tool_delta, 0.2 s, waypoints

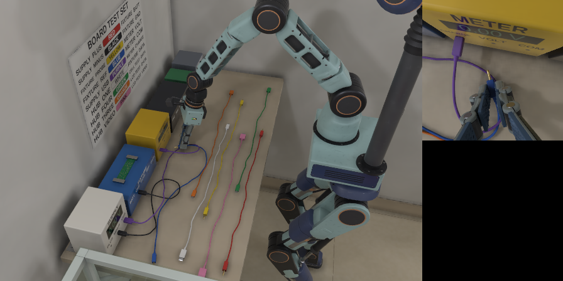R -104 1035 1099, -24 97 -5, -20 0 98, 11. Base. Camera 1074, 0 68 73, 100 0 0

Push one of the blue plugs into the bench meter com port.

R504511481495501521489 B500500500
